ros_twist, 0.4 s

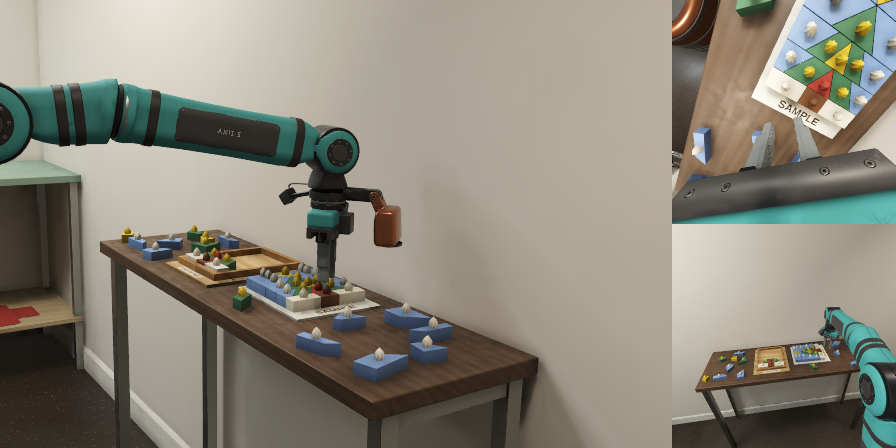R 791 40 82, 0 1 -100, 58 81 0, 28. Camera 312 -1240 437, 35 92 -19, 93 -36 3

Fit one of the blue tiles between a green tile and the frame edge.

twist: {linear: {x: 0.075, y: -0.258, z: -0.008}, angular: {x: 0.02, y: 0.00, z: -0.07}}
gripper: {position: 0.028}
